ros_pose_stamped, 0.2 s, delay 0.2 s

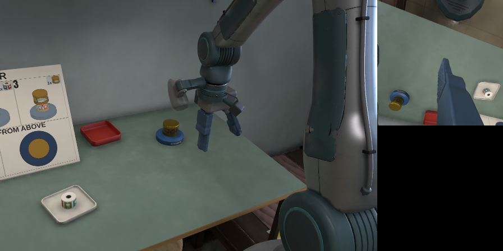R 449 -87 1049, 0 0 -100, 0 100 0, 90. Base. Camera -156 439 1553, 69 -53 -50, -56 -82 11
pose: {position: {x: 0.4486, y: -0.0874, z: 1.0485}, orientation: {x: 0.000, y: -1.000, z: 0.000, w: 0.001}}
gripper: {position: 0.0900}
base: {forward: 0.0000, left: 0.0000, turn_left: 0.000}

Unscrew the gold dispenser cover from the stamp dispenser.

pose: {position: {x: 0.4483, y: -0.0892, z: 1.0486}, orientation: {x: 0.000, y: -1.000, z: -0.001, w: 0.001}}
base: {forward: 0.0235, left: -0.0844, turn_left: -0.004}
